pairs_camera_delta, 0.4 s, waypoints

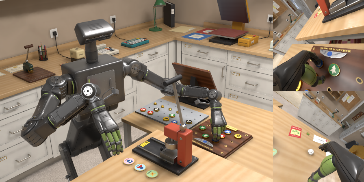R -97 208 1299, 4 91 40, 59 30 -74, 96, tips 15 -12 123, 21 106 124, 4 106 125, -13 107 122, -28 104 102. L 435 246 1835, 3 91 41, -4 -41 91, 45, tips 15 -16 124, 24 -76 125, 6 -76 125, -10 -40 66, -21 -39 59. Base. Camera 1822, -4 -92 -40

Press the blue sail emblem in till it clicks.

R: position x=+3 y=+0 z=+0 rotation rx=+0.0 ry=-0.1 rz=+0.2 thumb thumb_x=+0 thumb_y=+0 thumb_z=+0 | L: position x=-5 y=-21 z=-2 rotation rx=+1.3 ry=-0.5 rz=+0.3 grip=+9 thumb thumb_x=+0 thumb_y=+2 thumb_z=+0 index index_x=+0 index_y=-5 index_z=+1 middle middle_x=+0 middle_y=-8 middle_z=+2 ring ring_x=+0 ring_y=+0 ring_z=-1 little little_x=+0 little_y=+0 little_z=+0 | base forward=+0 left=+0 turn_left=+0.0
